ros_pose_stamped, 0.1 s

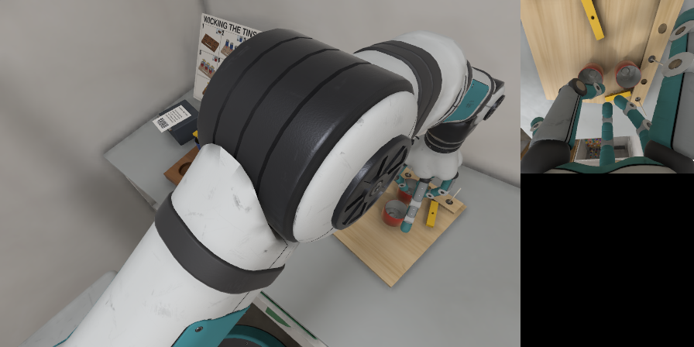R 719 -61 113, 0 0 -100, 57 -82 0, 22, tips 0 -19 146, 113 -36 129, 12 15 147, -11 16 146, -113 -36 129. Base. Camera 269 -102 672, 36 49 -80, 69 -71 -12
pose: {position: {x: 0.7193, y: -0.0609, z: 0.1125}, orientation: {x: -0.955, y: -0.296, z: 0.000, w: 0.002}}
gripper: {position: 0.0224}
thumb: {thumb_x: 0.0000, thumb_y: -0.0191, thumb_z: 0.1465}
index: {index_x: 0.1125, index_y: -0.0364, index_z: 0.1294}
middle: {middle_x: 0.0116, middle_y: 0.0155, middle_z: 0.1470}
ring: {ring_x: -0.0110, ring_y: 0.0157, ring_z: 0.1465}
little: {little_x: -0.1129, little_y: -0.0364, little_z: 0.1292}
base: {forward: 0.0000, left: 0.0000, turn_left: 0.000}

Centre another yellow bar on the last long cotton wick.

pose: {position: {x: 0.7366, y: -0.1037, z: 0.0995}, orientation: {x: -0.969, y: -0.246, z: 0.002, w: -0.002}}
gripper: {position: 0.0229}
thumb: {thumb_x: 0.0000, thumb_y: -0.0192, thumb_z: 0.1465}
index: {index_x: 0.1125, index_y: -0.0363, index_z: 0.1295}
middle: {middle_x: 0.0115, middle_y: 0.0154, middle_z: 0.1471}
ring: {ring_x: -0.0115, ring_y: 0.0160, ring_z: 0.1465}
little: {little_x: -0.1130, little_y: -0.0363, little_z: 0.1294}
base: {forward: -0.0002, left: 0.0000, turn_left: 0.000}
